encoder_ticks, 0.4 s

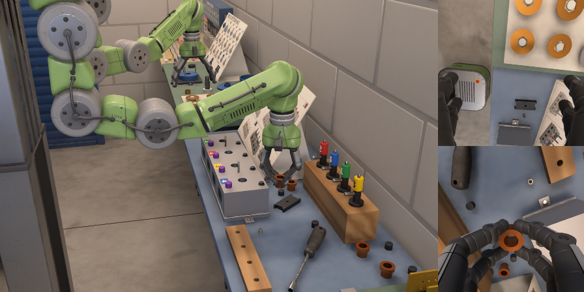R joints -1 -3 63 51 124 143 -33, 539 -184 125, 1 0 -100, -93 37 -1, 4, tips 19 -10 146, 18 11 146, -18 12 146, -18 -11 146. L joints 41 -8 83 41 112 158 -104, 416 482 199, 0 0 -100, 100 9 0, 126, tips 18 74 147, 18 -74 147, -18 -74 147, -18 74 147. Torso joints 736. Base. Camera 199 -1192 682, 16 90 -41, 98 -19 -2
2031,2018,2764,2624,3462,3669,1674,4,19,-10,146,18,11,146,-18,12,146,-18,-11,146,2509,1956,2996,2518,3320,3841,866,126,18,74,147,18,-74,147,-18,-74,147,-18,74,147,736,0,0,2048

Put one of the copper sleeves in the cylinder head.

1928,1884,2863,2692,3398,3751,1787,0,18,-6,144,18,4,143,-18,6,143,-18,-5,144,2509,1956,2983,2529,3326,3834,873,126,18,74,147,18,-74,147,-18,-74,147,-18,74,147,740,0,0,2048
